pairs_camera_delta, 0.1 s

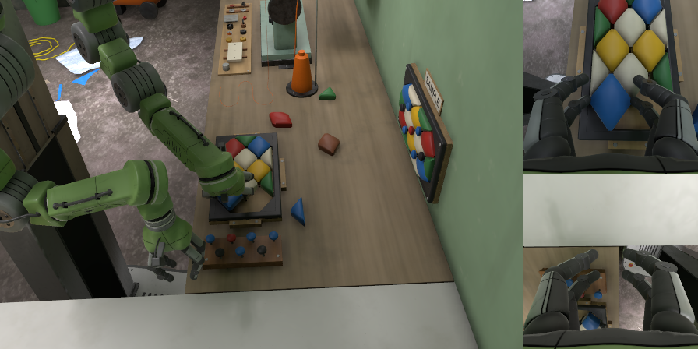R -168 198 1033, 16 73 66, -99 12 11, 34, tips 18 -25 146, 18 25 147, -18 25 147, -18 -25 147. L -83 33 1257, 4 16 99, 100 -5 -3, 63, tips 18 39 147, 18 -39 147, -18 -38 147, -18 39 146. Base. Camera 1704, -6 -73 -68

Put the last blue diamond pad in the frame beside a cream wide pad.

R: position x=+0 y=+0 z=+0 thumb thumb_x=+0 thumb_y=+0 thumb_z=+0 index index_x=+0 index_y=+0 index_z=+0 middle middle_x=+0 middle_y=-1 middle_z=-1 ring ring_x=+0 ring_y=+0 ring_z=+0 | L: position x=+2 y=+0 z=+2 rotation rx=+0.0 ry=+0.0 rz=+0.1 grip=+4 thumb thumb_x=+0 thumb_y=+2 thumb_z=+0 index index_x=+0 index_y=-2 index_z=+0 middle middle_x=+0 middle_y=+2 middle_z=-1 ring ring_x=+0 ring_y=-1 ring_z=+0 | base forward=+0 left=+0 turn_left=+0.0
